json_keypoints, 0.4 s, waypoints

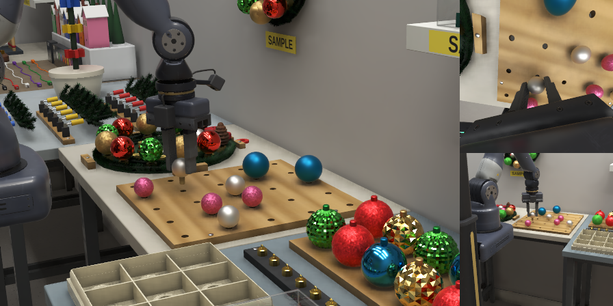R 394 -104 48, 0 0 -100, 49 -87 1, 34. Base. Camera -32 -1342 423, 37 89 -26, 92 -40 -4
{"arm": {"points": [393.2, -104.0, 168.0, 380.6, -81.1, 47.8, 406.8, -127.9, 48.1]}, "base": [0.0, 0.0, 0.000]}

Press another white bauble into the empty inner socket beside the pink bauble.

{"arm": {"points": [403.3, -40.6, 214.9, 391.4, -19.0, 94.7, 416.1, -63.2, 95.0]}, "base": [-0.2, 0.0, 0.000]}
